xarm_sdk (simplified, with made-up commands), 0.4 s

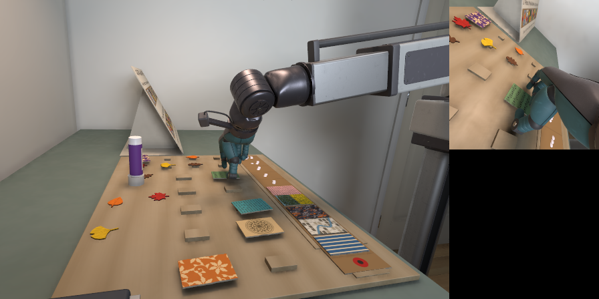R 645 -187 880, 0 -1 -100, -20 -98 1, 28, tips 16 15 107, 16 81 107, 6 36 87, -9 32 79, -18 32 70. Base. Camera 880 365 1100, -37 -89 -26, -93 36 5
arm.set_servo_cartesian([645.1, -186.7, 879.7, 179.2, 0.0, -11.5])
arm.set_gripper_position(259)
arm.move_thumb(15.7, 15.2, 107.1)
arm.move_index(15.7, 80.7, 107.1)
arm.move_middle(6.4, 36.3, 86.8)
arm.move_ring(-8.7, 31.8, 78.5)
arm.move_little(-18.1, 32.4, 70.4)
base.move(0.0, 0.0, 0.0)

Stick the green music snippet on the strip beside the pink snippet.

arm.set_servo_cartesian([646.7, -185.3, 872.1, 179.1, 0.0, -11.0])
arm.set_gripper_position(164)
arm.move_thumb(16.9, 22.9, 104.4)
arm.move_index(17.0, 73.1, 105.0)
arm.move_middle(6.4, 36.5, 87.0)
arm.move_ring(-8.8, 31.7, 78.0)
arm.move_little(-17.5, 32.0, 70.4)
base.move(0.0, 0.1, 0.0)
